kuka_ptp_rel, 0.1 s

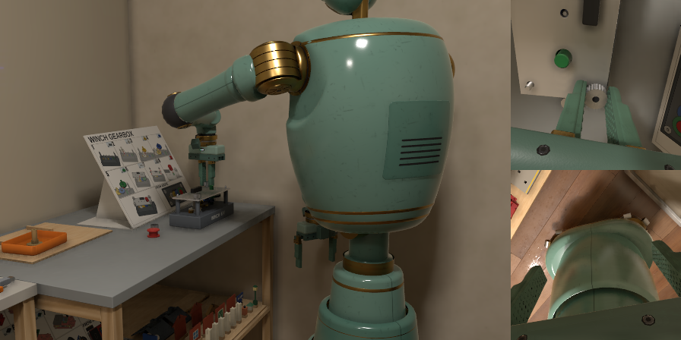R joints 4 2 -42 90 35 -107 76, 283 -39 683, 0 0 -100, 0 -100 0, 110. L joints 74 29 -78 73 104 -103 15, 553 195 901, 0 0 -100, 86 50 0, 21. Torso joints 363. Base. Camera -1004 871 1202, 87 -47 -15, -48 -88 0

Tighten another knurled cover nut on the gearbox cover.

L: PTP_REL {A1 -0.60, A2 -0.12, A3 1.06, A4 0.00, A5 -0.39, A6 -0.72, A7 -12.52}
L: GRIP(0.0)
